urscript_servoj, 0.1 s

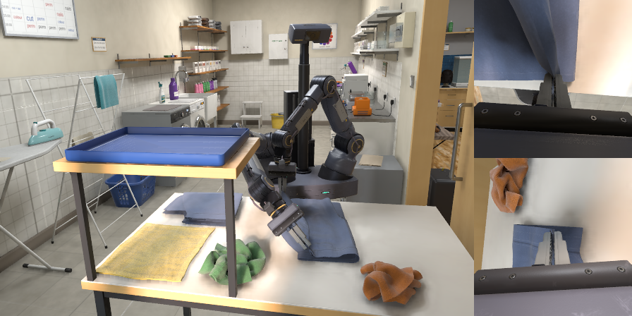R joints 20 63 26 57 3 32 -12, 752 -174 843, 56 54 -63, 2 -77 -64, 4. L joints -67 53 -15 93 1 52 39, 309 -167 854, 0 0 -100, -28 -96 0, 3. Torso joints 442. Base. Camera 1790 -434 1415, -96 5 -27, 6 100 -3
servoj([0.3542, 1.0960, 0.4534, 0.9876, 0.0530, 0.5627, -0.2012]) # right
rq_move(246) # right
servoj([-1.1700, 0.9237, -0.2630, 1.6189, 0.0203, 0.9052, 0.6771]) # left
rq_move(247) # left
set_torso([0.442])
set_base([0.000, 0.000, 0.0000])

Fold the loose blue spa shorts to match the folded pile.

servoj([0.3008, 1.0796, 0.4125, 0.9730, 0.0428, 0.5722, -0.1438]) # right
rq_move(252) # right
servoj([-1.1583, 0.8442, -0.2765, 1.6457, 0.0022, 0.9552, 0.6549]) # left
rq_move(255) # left
